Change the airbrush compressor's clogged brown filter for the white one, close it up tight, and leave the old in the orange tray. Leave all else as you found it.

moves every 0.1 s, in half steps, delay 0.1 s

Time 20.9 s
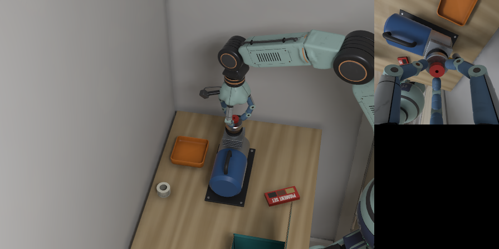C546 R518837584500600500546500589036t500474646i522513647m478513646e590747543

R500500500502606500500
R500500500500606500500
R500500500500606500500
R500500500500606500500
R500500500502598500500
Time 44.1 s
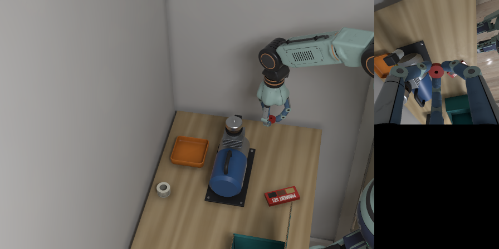C546 R548849588500600500546500411022t500481647i516509646m483509646e603741538

R518606501502514500500
R516608501502508500500
R510608500
R504600501
R502576500
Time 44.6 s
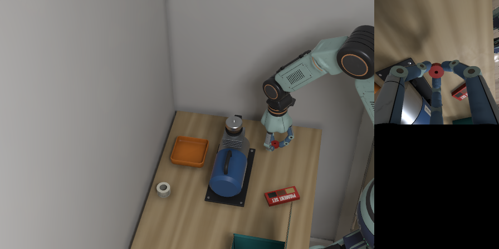C546 R551877588500600500540500408022t500481647i516509646m483509646e591748549

R502556500
R502536500
R500520500t500512495i487490493m513493493
R500510500
hold
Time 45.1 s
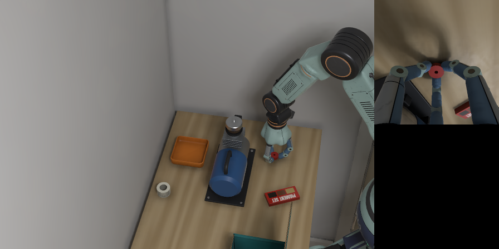C546 R552887588500600500540500408022t500481647i516509646m483510646e585752553

Rt500514493i485488491m516491491
Rt500516493i483487490m518490490
Rt500512494i486490492m514492492
Rt500504499i495496498m505497498
Rt500499500i501501500m499501500
Rt500497500i503502500m497502500
Rt500495500i504502500m496503500
Rt500482499i516509499m485509500
Rt500476499i517509500m484509500
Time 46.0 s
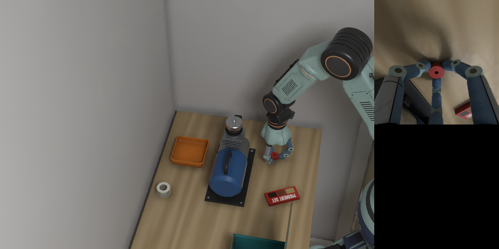C546 R552887588500600500540500408028t500479647i518511647m481511646e585752553

Rt500477498i513508500m488507500
Rt500492499m494504500
Rt500502500i503502500m498501500
Rt500506501
Rt500504501i501500500
